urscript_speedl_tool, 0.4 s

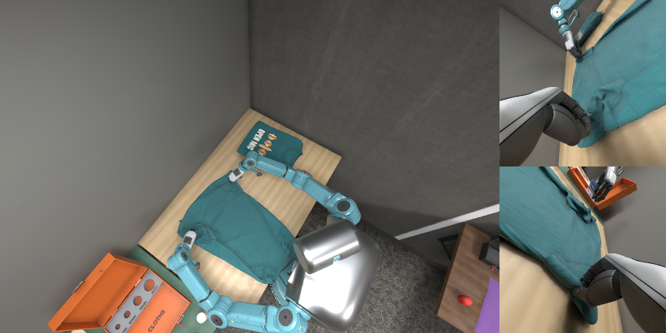R -110 1357 546, -12 98 17, -84 0 -55, 0, tips 19 46 123, 19 61 123, 4 49 126. L -322 1295 188, -22 97 5, -23 0 -97, 0, tips 16 -43 121, 21 -54 123, 4 -59 124. Base. Camera 1385, -2 91 42, 100 2 0

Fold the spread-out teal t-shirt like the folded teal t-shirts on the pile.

speedl(in_tool([0.000, 0.000, 0.000, 0.00, 0.00, 0.00]), a=5) # right
rq_move(255) # right
set_thumb([0.000, 0.000, 0.000]) # right
set_index([0.000, 0.000, 0.000]) # right
set_middle([0.000, 0.000, 0.000]) # right
speedl(in_tool([0.001, -0.023, 0.083, 0.03, -0.03, 0.10]), a=5) # left
rq_move(222) # left
set_thumb([-0.003, 0.029, 0.010]) # left
set_index([0.000, -0.018, 0.007]) # left
set_middle([0.000, -0.006, 0.003]) # left
set_base([0.000, 0.000, 0.000])
